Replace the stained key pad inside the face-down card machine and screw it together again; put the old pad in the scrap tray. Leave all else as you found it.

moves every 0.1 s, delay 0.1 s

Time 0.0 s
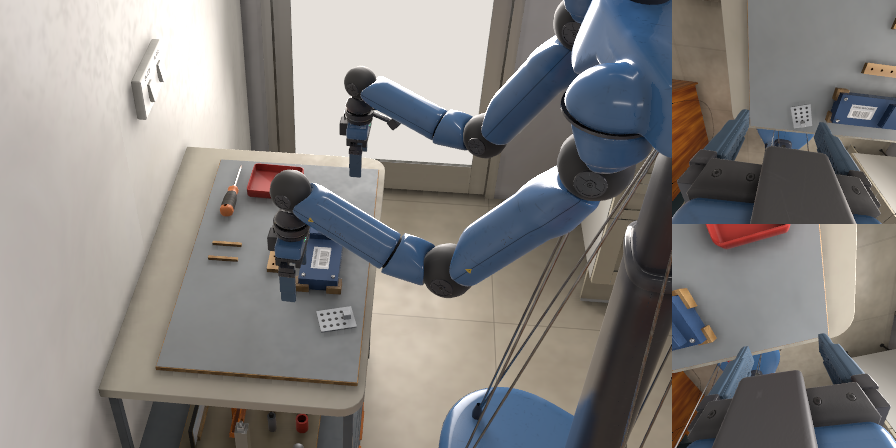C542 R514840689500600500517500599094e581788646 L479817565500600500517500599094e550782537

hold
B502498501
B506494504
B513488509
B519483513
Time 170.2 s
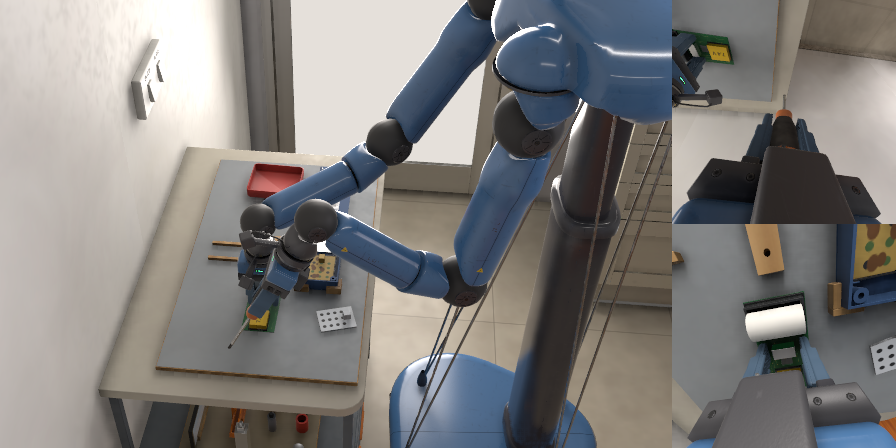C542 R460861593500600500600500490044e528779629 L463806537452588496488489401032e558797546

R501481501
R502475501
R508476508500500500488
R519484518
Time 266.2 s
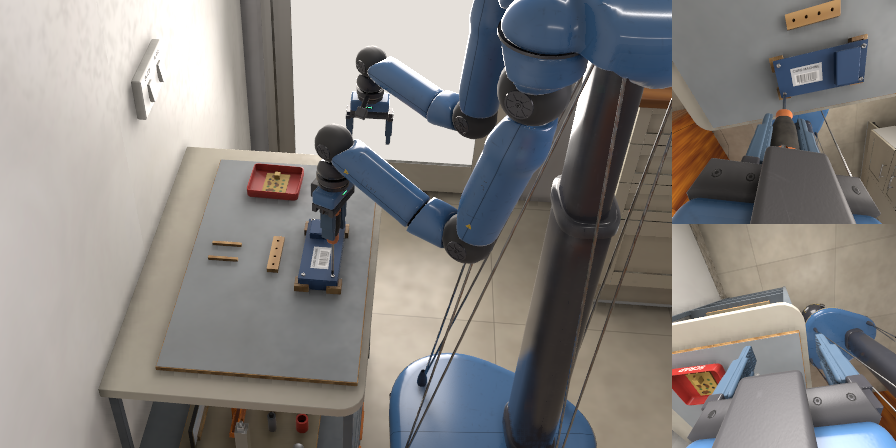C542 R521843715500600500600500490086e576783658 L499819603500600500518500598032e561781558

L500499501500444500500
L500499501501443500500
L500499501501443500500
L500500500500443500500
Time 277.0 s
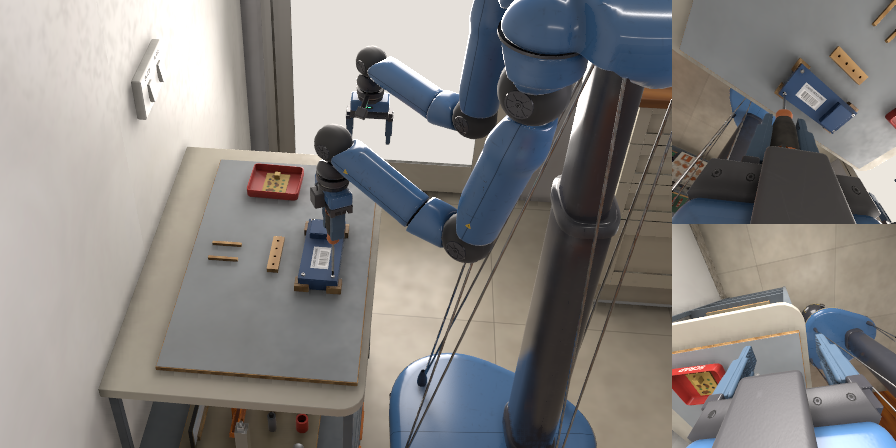C542 R521843715500600500600500490086e576783658 L498820604500600500437500577032e561781559

L500500500500447500500
L500504500500467501500
L500506500
L501504500500499500500
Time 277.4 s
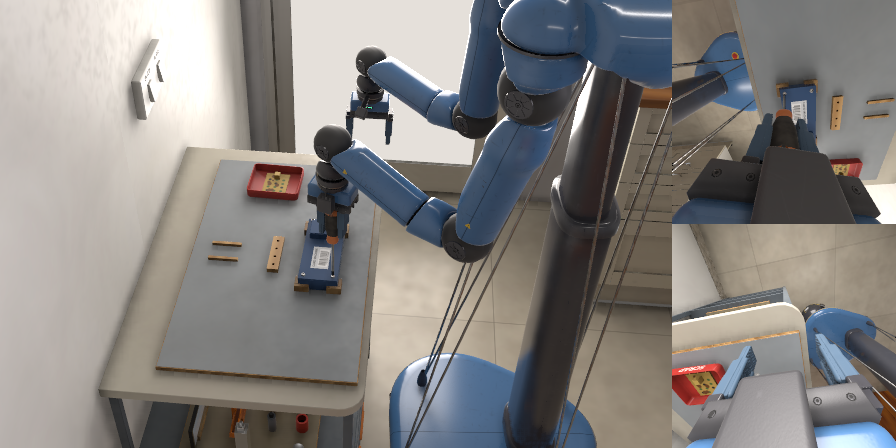C542 R521843715500600500600500490086e576783658 L498821604500600500407500537032e561781559

L500502500
hold
hold
L500502500500523500500
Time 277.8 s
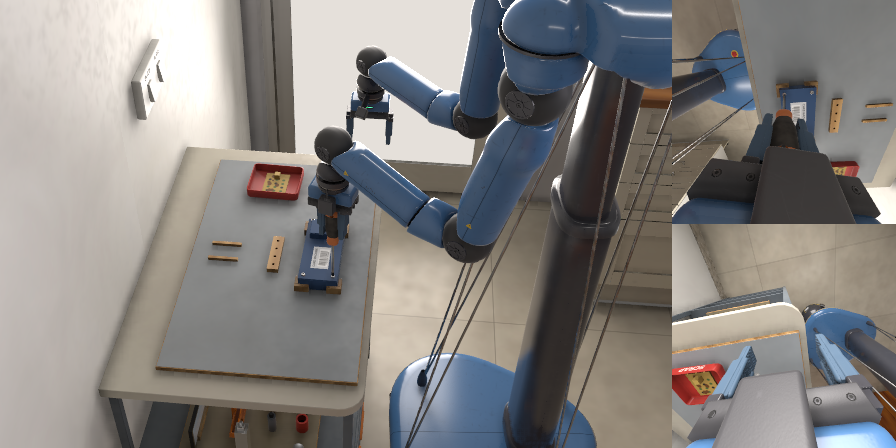C542 R521843715500600500600500490086e576783658 L498821604500600500409500541032e561781559

L501502499500545500500
L501502499500553500500
L500502499500554500500
L500502499500555500500
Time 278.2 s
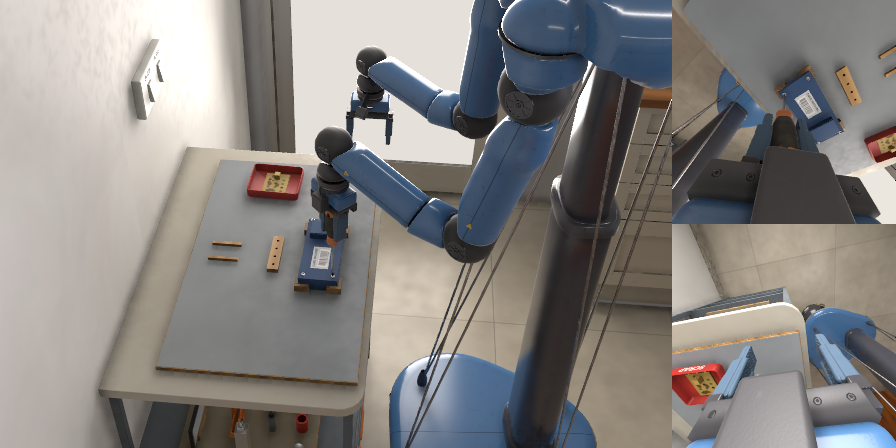C542 R521843715500600500600500490086e576783658 L499821604500600500465500594032e561781558

L500502499500554500500
L500502499500554500500
L500502499500554500500
L500502499500554500500
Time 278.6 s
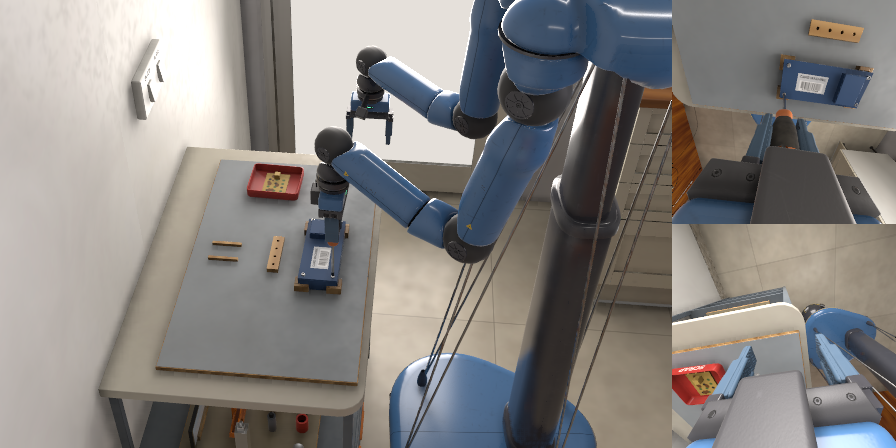C542 R521843715500600500600500490086e576783658 L499821603500600500544500590032e562781558

L499502499500554500500
L499502499501555500500
L499502499501554500500
L499502500500554500500
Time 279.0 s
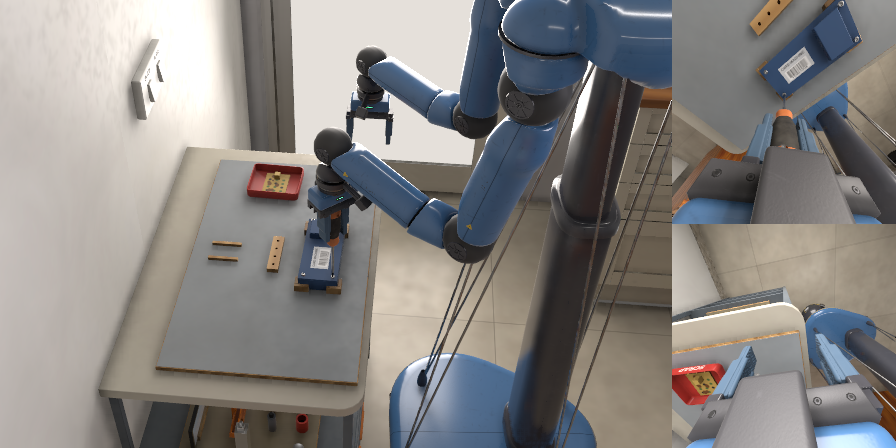C542 R521843715500600500600500490086e576783658 L498821603500600500596500529032e561781558

L499502500500555500500
L499502500500555500500
L500502500501554500500
L500502500501554500500
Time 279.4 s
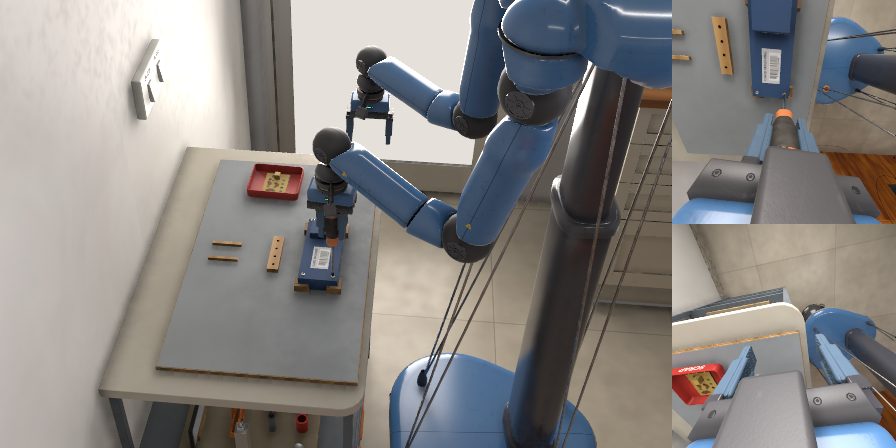C542 R521843715500600500600500490086e576783658 L498821603500600500587500450032e561781558

L500502501501554500500
L500502501500554500500
L500502501500551500500
L500498500501532500500
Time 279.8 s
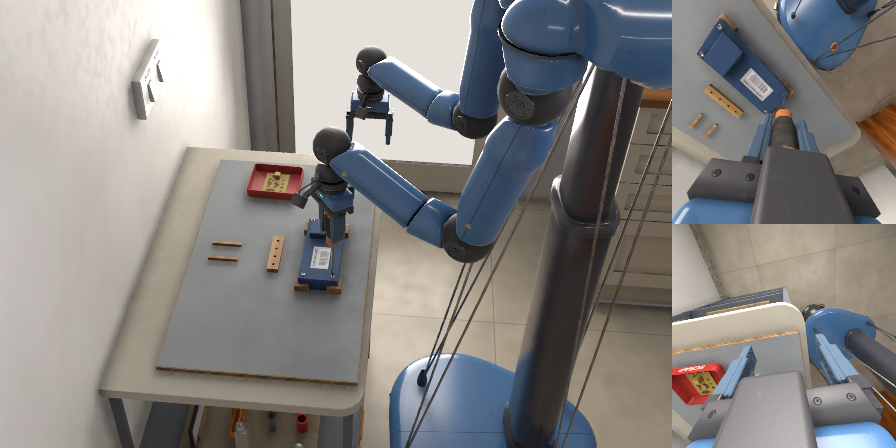C542 R521843715500600500600500490086e576783658 L498821603500600500535500406032e561781559

L500495500501507500500
L500495500500478500500
L501497499500455500500
L501499499500446500500
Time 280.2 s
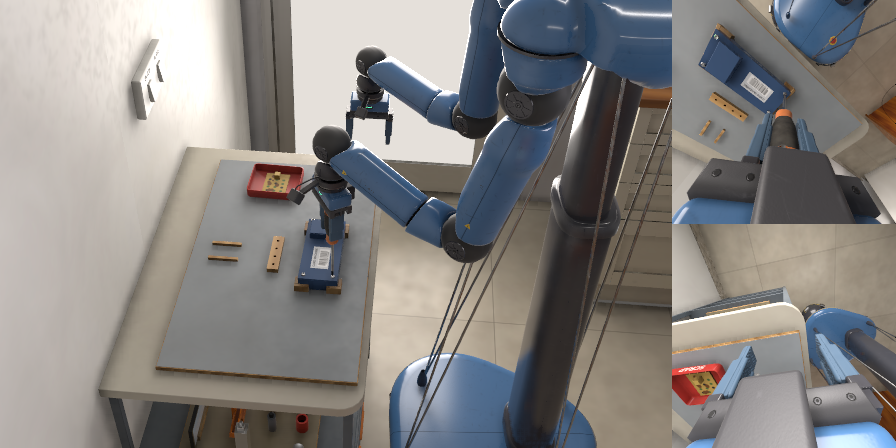C542 R521843715500600500600500490086e576783658 L498820603500600500567500425032e561781559

L501500499500444500500
L501500500500444500500
L501499500500444499500
L501499500500443499500
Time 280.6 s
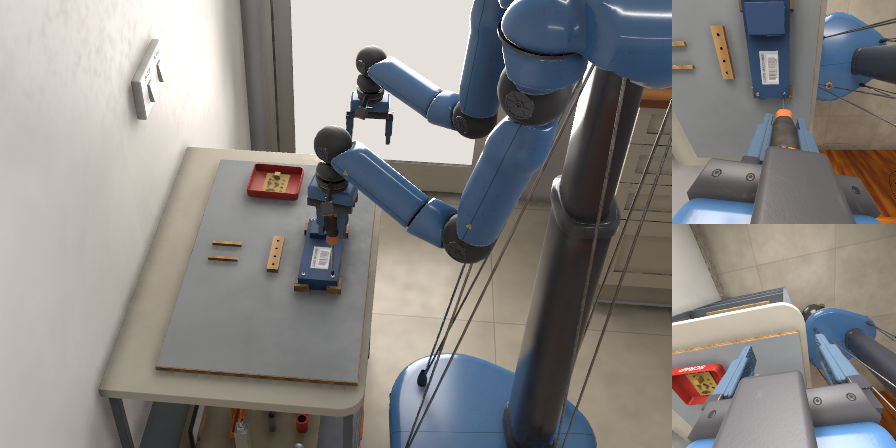C542 R521843715500600500600500490086e576783658 L498820603500600500600500491032e561781558

L501500500500443500500
L501500500500443500500
L501499500500444500500
L501499500500444500500
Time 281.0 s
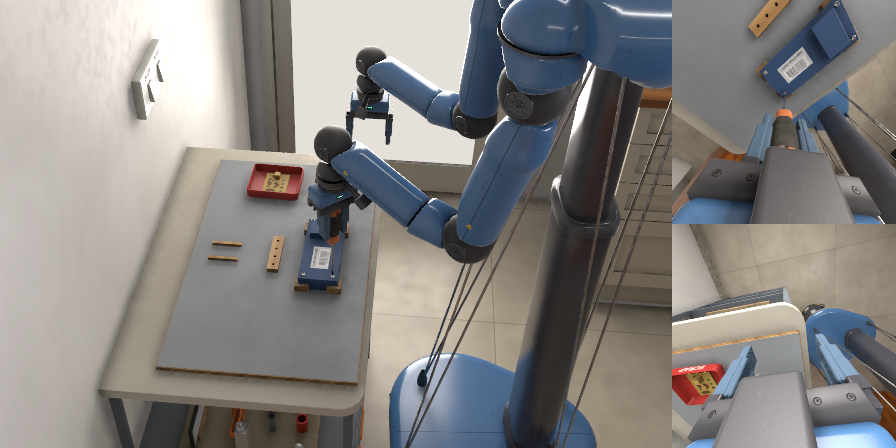C542 R521843715500600500600500490086e576783658 L498820603500600500563500578032e562781558

L501500501500444500500
L500500501500444500500
L500500501500443500500
L500499501500443500500
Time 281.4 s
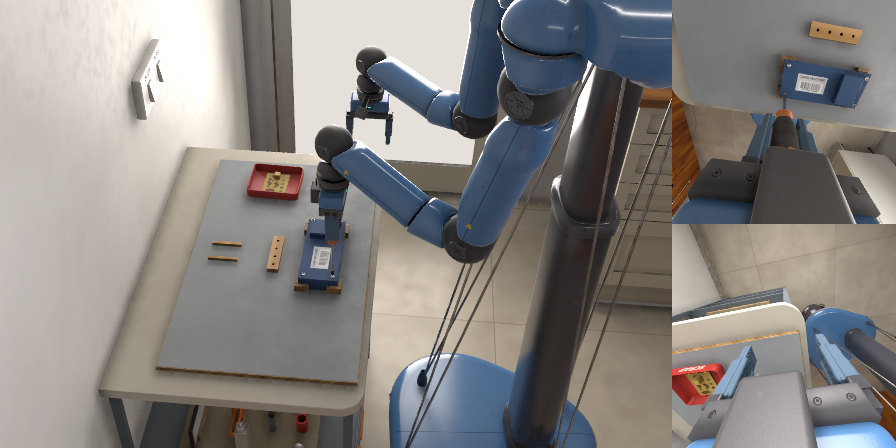C542 R521843715500600500600500490086e576783658 L499820604500600500491500600032e562781558

L500499501500444500500
L500499501500444500500
L500500501500443500500
L499500500500443500500
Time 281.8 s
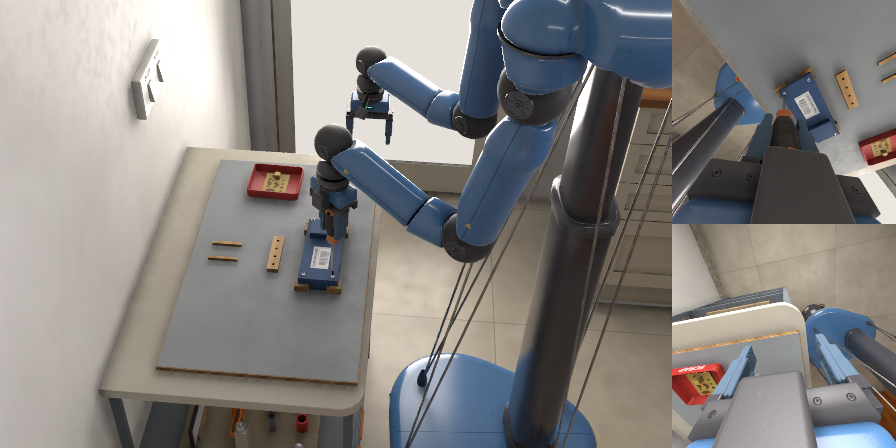C542 R521843715500600500600500490086e576783658 L498820604500600500413500549032e561781559

L499499500500443500500
L499499500500443500500
L499500500500448500500
L500503500500468501500
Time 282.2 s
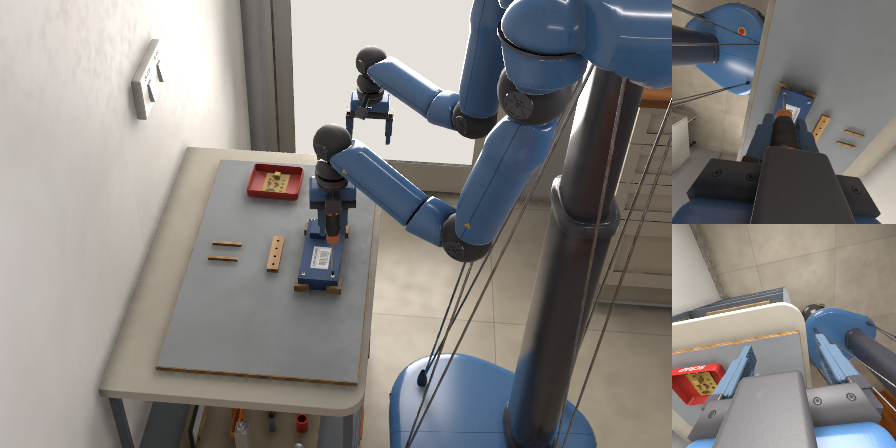C542 R521843715500600500600500490086e576783658 L498820604501600500403500478032e561781559

L500506500500489501500
L501505500500498500500
L500502500
hold
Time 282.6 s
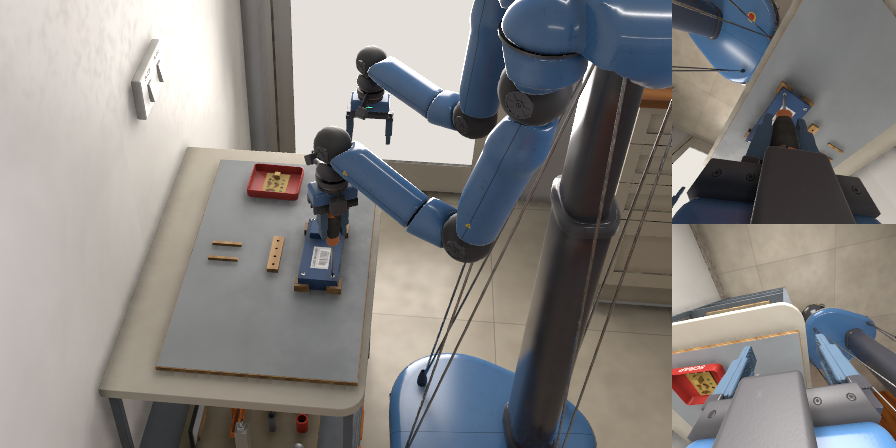C542 R521843715500600500600500490086e576783658 L498821604500600500405500468032e561781559

hold
L500503500500520500500
L501503500500539500500
L501504500500545500500
L501504499500547500500
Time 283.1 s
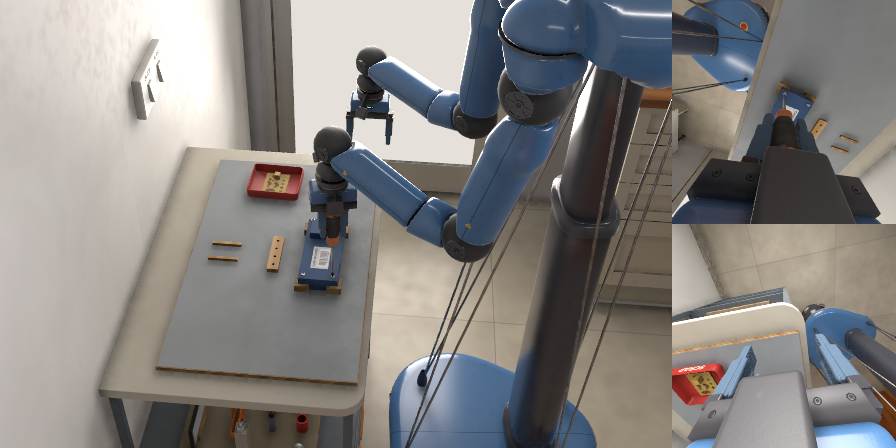C542 R521843715500600500600500490086e576783658 L498821604500600500401500512032e561781559

L500504499501548500500
L500504499500548500500
L500504499500548500500
L500504499500545500500
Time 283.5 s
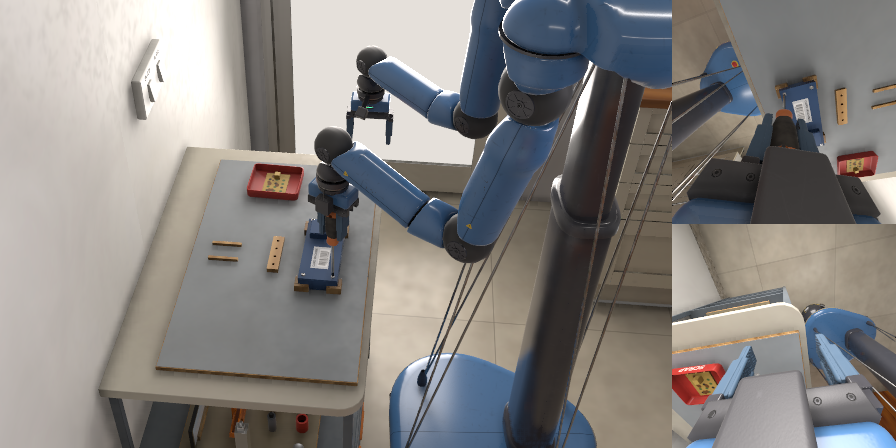C542 R521843715500600500600500490086e576783658 L498821604500600500432500573032e561781559

L500504500500529500500
hold
hold
hold
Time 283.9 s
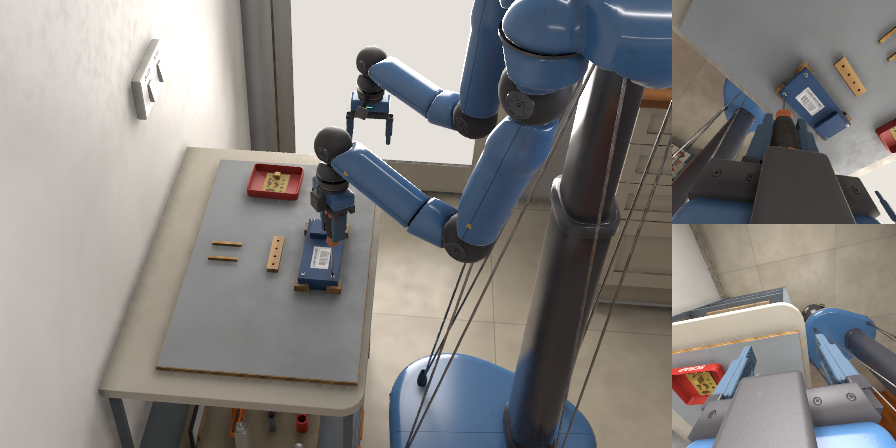C542 R521843715500600500600500490086e576783658 L498821604500600500450500587032e561781559

L500503500500498500500
L500501500500494500500
L500497500500495500500
L501491500501496500500
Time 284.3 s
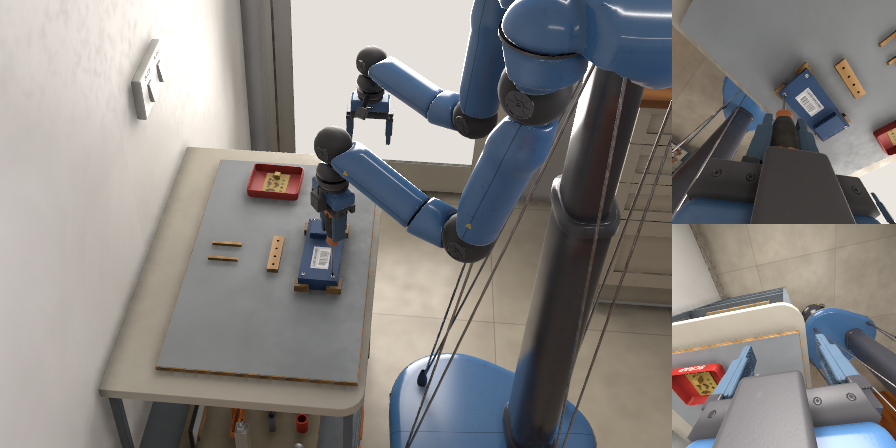C542 R521843715500600500600500490086e576783658 L498821604500600500445501584032e561781559

L501484502501490501500
L502482505500482501500
L502489511500479500500
L501496516500480500500
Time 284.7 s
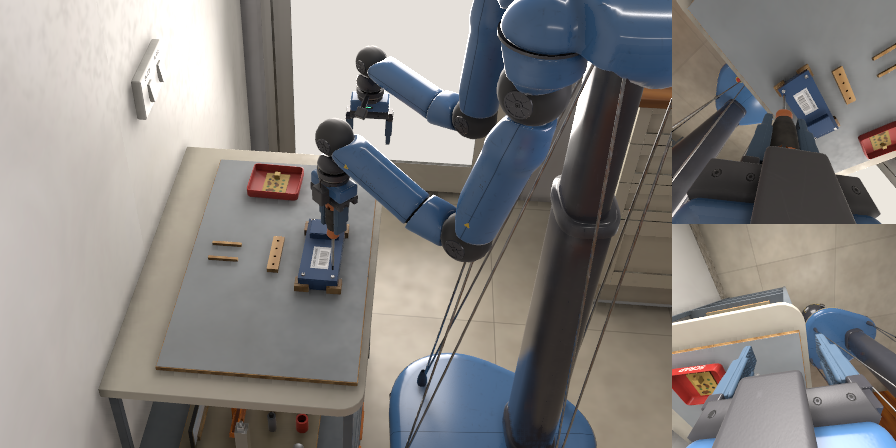C542 R521843715500600500600500490086e576783658 L499815606499600500430499571032e560781560

L501500521500481499500
L502500526500482499500
L503500528500483500500
L503499530500483500500
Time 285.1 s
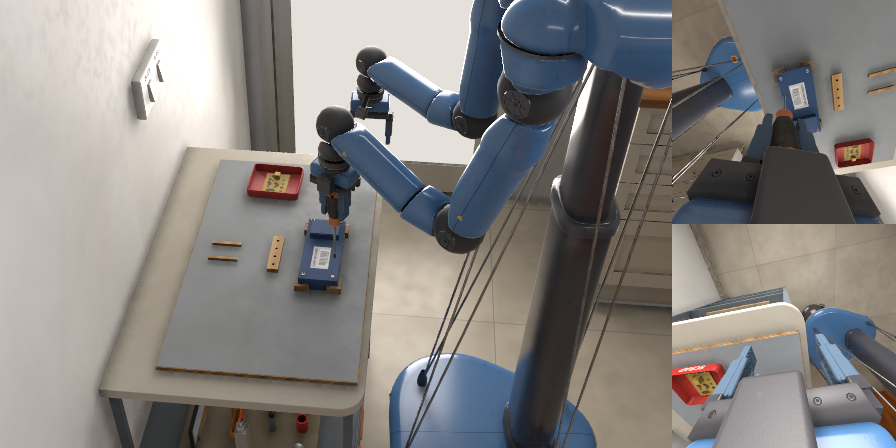C542 R521843715500600500600500490086e576783658 L500815616500600500412500548032e557779566

L503499532500483500500
L504499533501483500500
L504499533501482500500
L503500532500481500500
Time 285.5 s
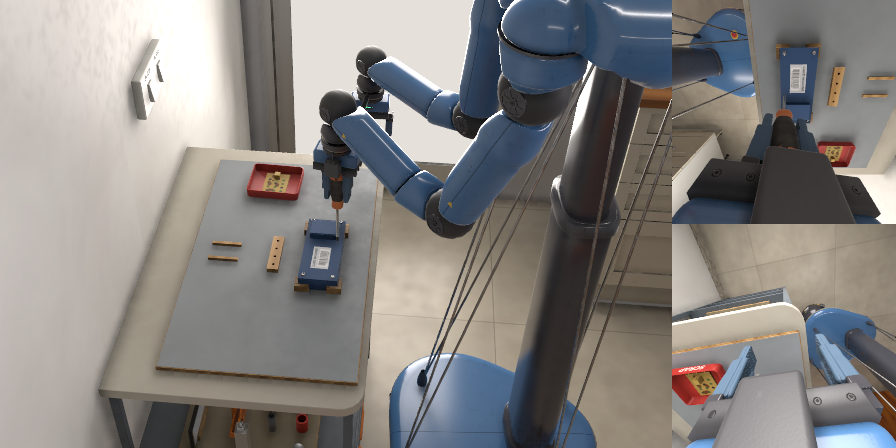C542 R521843715500600500600500490086e576783658 L502815632500600500402500519032e553776574

L502500529500481500500
L502499525500481500500
L502500521501480500500
L502501517501479501500
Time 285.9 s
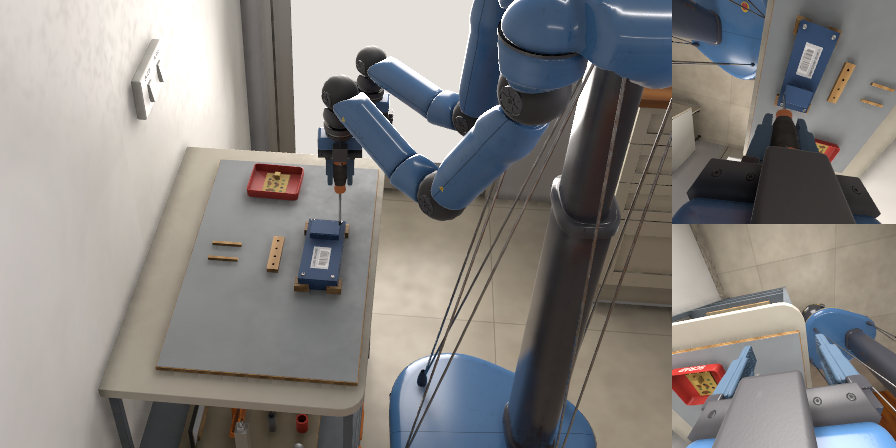C542 R521843716500600500600500490086e576783658 L502815643500600500400500493032e550772582

L502502512500477501500
L501501507500478500500
L500501502500487500500
L499500500500496500500
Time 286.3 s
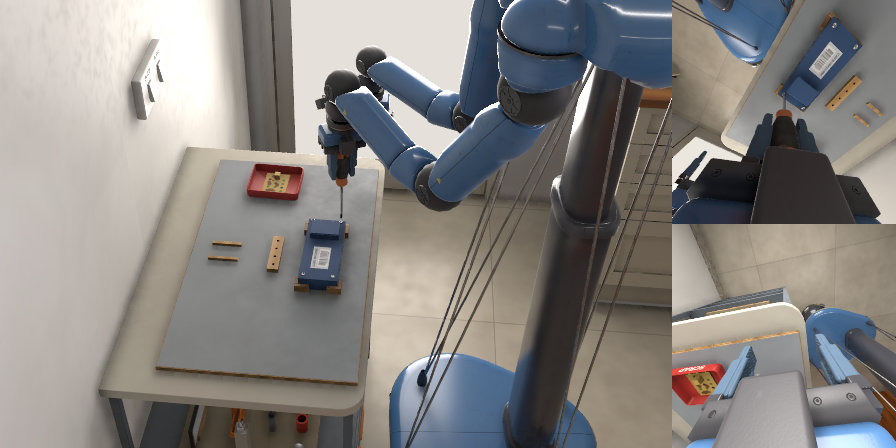C542 R521843715500600500600500490086e576783658 L503816647500600500407500462032e550771584

L500499500
hold
hold
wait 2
L500506502500498500500
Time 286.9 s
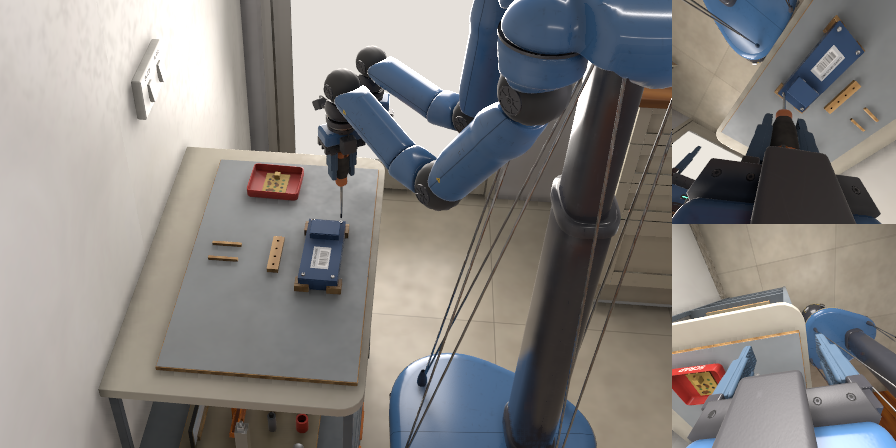C542 R521843715500600500600500490086e576783658 L503816647500600500408500461032e550771584

L500512504500496500500
L500512503
L500509501500502500500
L500504500500515500500
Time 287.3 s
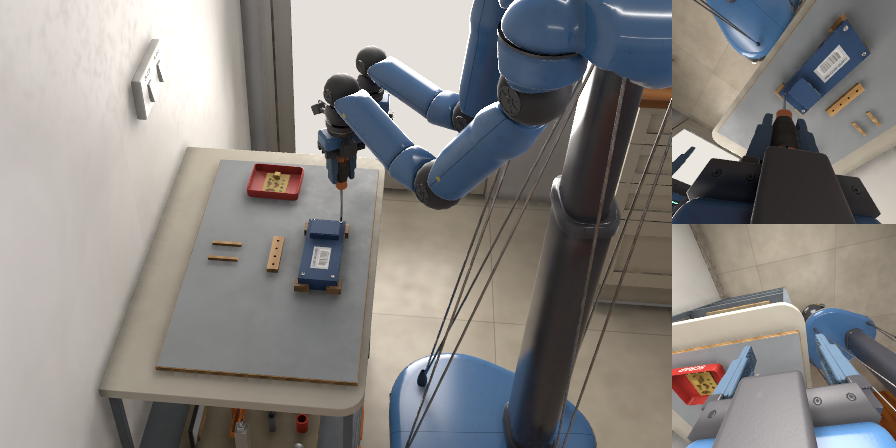C542 R521843715500600500600500490086e576783658 L503820648500600500409500458032e550771585

L501502500501528500500
L501503499501534500500
L501503500500537500500
L501502500500544500500
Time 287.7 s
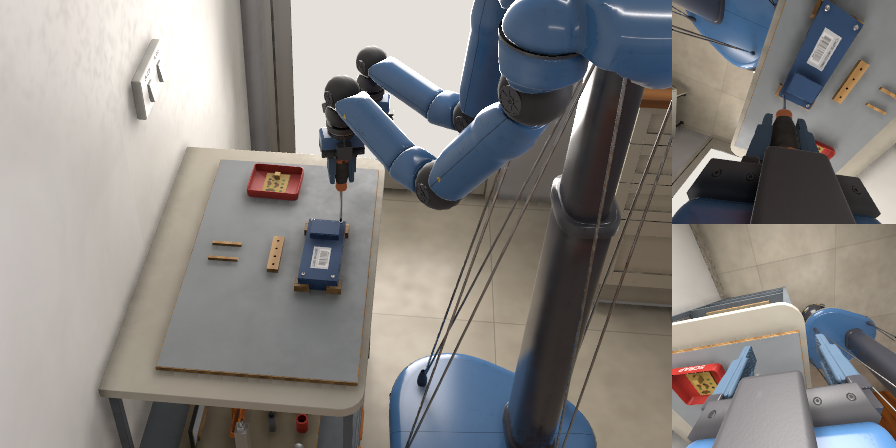C542 R521843715500600500600500490086e576783658 L503820648500600500400500499032e550771584

L501502500500551499500
L501503499500554499500
L501503499501554500500
L501503499501554500500
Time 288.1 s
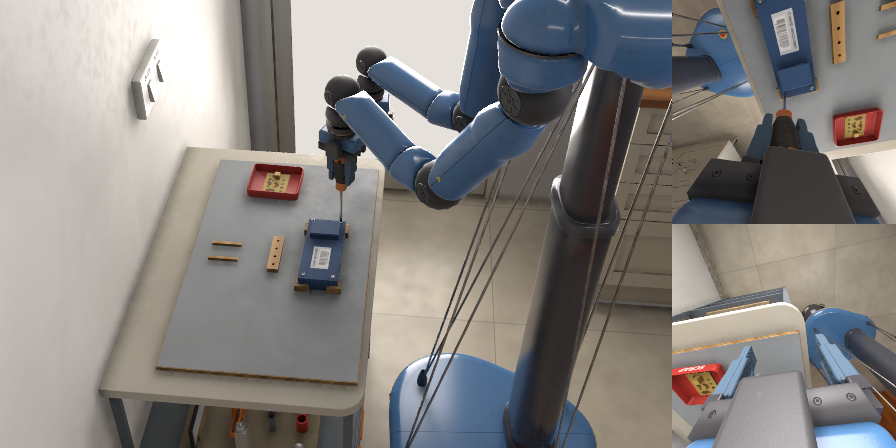C542 R521843715500600500600500490086e576783658 L503820648500600500434500575032e550771584

L501503499500555500500
L500503499500554500500
L500503499500554499500
L500503499500555499500
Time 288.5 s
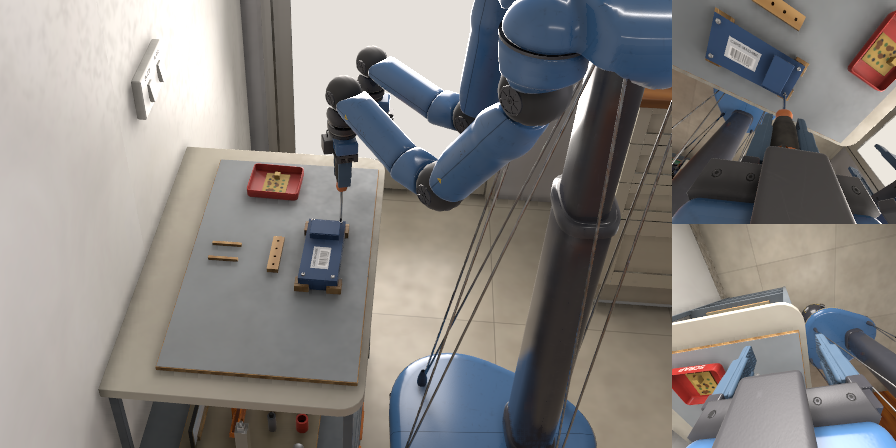C542 R521843715500600500600500490086e576783658 L503820648500600500500500600032e550771584

L500503499500555500500
L500503499501554500500
L500503499501554500500
L500503499500554500500
